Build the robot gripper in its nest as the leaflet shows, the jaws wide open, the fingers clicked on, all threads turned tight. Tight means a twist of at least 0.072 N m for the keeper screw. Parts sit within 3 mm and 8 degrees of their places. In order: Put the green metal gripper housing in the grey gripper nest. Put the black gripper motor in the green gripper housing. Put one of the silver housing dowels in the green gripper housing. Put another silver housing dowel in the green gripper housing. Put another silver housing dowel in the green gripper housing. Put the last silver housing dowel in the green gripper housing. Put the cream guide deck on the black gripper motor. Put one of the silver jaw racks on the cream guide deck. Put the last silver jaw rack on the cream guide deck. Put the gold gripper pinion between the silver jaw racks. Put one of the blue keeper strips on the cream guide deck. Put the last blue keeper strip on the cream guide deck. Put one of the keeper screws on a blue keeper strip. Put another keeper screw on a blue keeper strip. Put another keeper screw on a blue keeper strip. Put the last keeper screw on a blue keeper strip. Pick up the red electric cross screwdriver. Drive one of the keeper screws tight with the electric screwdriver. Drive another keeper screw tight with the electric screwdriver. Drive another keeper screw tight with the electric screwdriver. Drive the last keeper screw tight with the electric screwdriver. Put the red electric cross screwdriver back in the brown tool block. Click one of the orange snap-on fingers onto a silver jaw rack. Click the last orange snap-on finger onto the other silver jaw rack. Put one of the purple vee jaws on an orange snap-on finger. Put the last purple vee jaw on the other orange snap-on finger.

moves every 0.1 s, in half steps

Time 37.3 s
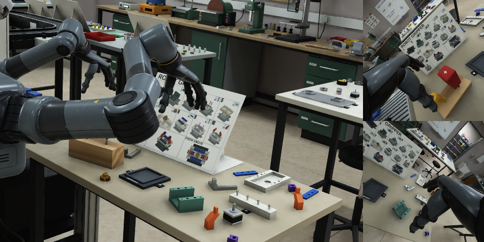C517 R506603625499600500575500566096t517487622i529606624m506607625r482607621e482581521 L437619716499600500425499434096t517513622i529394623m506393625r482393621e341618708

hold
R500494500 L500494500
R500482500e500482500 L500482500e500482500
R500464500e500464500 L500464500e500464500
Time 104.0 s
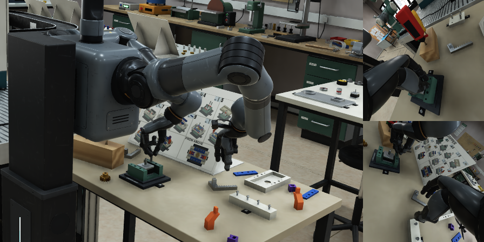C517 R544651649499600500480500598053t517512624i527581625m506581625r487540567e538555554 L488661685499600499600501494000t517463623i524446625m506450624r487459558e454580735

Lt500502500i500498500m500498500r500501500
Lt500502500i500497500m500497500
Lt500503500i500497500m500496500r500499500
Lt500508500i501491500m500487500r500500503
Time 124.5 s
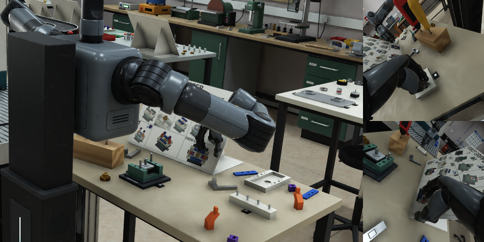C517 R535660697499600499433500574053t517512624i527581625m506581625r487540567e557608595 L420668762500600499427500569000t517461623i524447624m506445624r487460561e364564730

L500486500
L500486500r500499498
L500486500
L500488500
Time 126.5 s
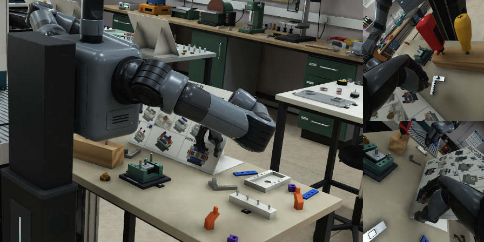C517 R535660697499600499433500574053t517512624i527581625m506581625r487540567e557608595 L465649733500600499469501595000t517461623i524447624m506445624r487459558e382565742

L569484420500528500500
L564486415500528500500
L557488412500528498500e577506519
L553490409500528498500e580502514
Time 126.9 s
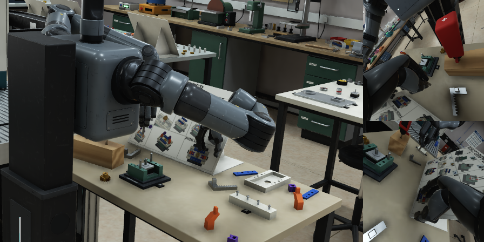C517 R535660697499600499433500574053t517512624i527581625m506581625r487540567e557608595 L479646715500600499490501600000t517461623i524447624m506445624r487459558e397566747

L548490408500528500500e581502510
L543494403500528500500e584504505
L539498401498528498500
L535504400498526498500
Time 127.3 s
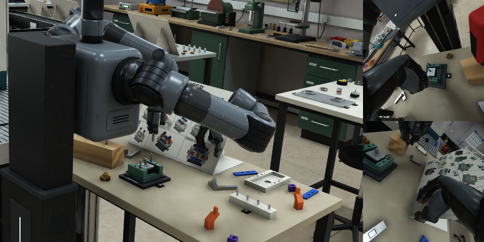C517 R535660697499600499433500574053t517512624i527581625m506581625r487540567e557608595 L488645694499600499512501599000t517461623i524447624m506445624r487459558e416567748

L528514406500524500500
L518532430500518500500e567520490
L511546459500510498500e543522492
L503544485500504498500e522520496
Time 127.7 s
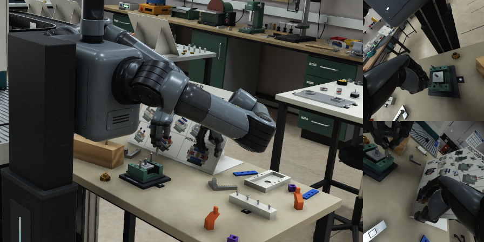C517 R536660697499600499433500574053t517512624i527581625m506581625r487540567e557608595 L492653680499600499523501597000t517461623i524447624m506445624r487459558e431572746

R498500500 L500534498e510514498
L498524500
L500518500
L500510500
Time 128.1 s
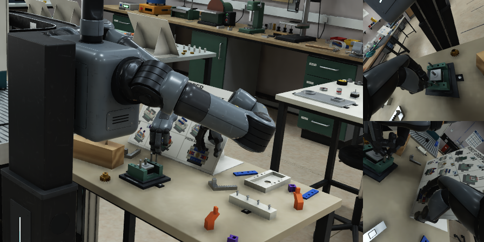C517 R535660697499600499433500574053t517512624i527581625m506581625r487540567e557608595 L492657681499600499523501597000t517461623i524447624m506445624r487459558e433574746

hold
hold
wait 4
L498498498
hold
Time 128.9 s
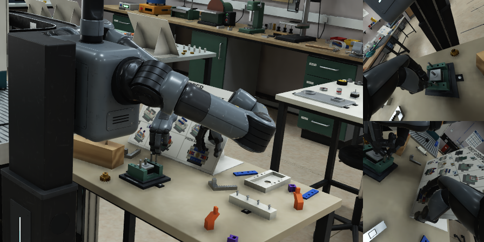C517 R535660697499600499433500574053t517512624i527581625m506581625r487540567e557608595 L491658680499600499523501597000t517461623i524447624m506445624r487459558e432575746

hold
L500500500
hold
L500502500
L500504500
L500504500
L500504500
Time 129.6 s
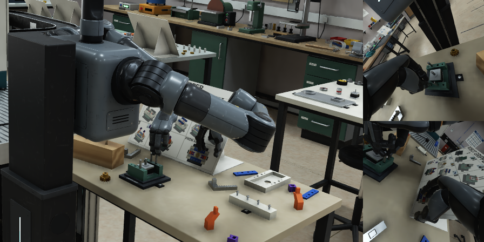C517 R535660697499600499433500574053t517512624i527581625m506581625r487540567e557608595 L491658680499600499523501597000t517461623i524447624m506445624r487459558e433575746

L500506500
hold
L500504500
hold
